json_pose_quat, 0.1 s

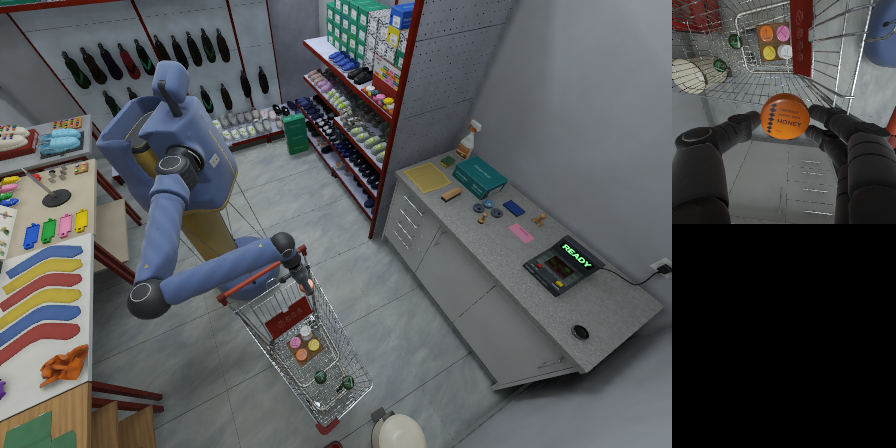R 624 -583 1031, 17 2 -99, -48 87 -6, 59, tips 0 -41 176, 15 41 178, -15 40 178. Base. Camera 745 -1103 2178, 1 60 -80, 100 1 2
{"arm": {"position": [0.624, -0.583, 1.031], "rotation": [0.084, -0.251, 0.964, -0.011], "gripper": 0.059, "thumb": [0.000, -0.041, 0.176], "index": [0.015, 0.041, 0.178], "middle": [-0.015, 0.040, 0.178]}, "base": [0.000, 0.000, 0.000]}

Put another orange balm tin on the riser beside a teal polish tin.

{"arm": {"position": [0.633, -0.554, 1.061], "rotation": [0.081, -0.212, 0.974, -0.004], "gripper": 0.044, "thumb": [0.000, -0.029, 0.174], "index": [0.015, 0.031, 0.177], "middle": [-0.015, 0.031, 0.177]}}
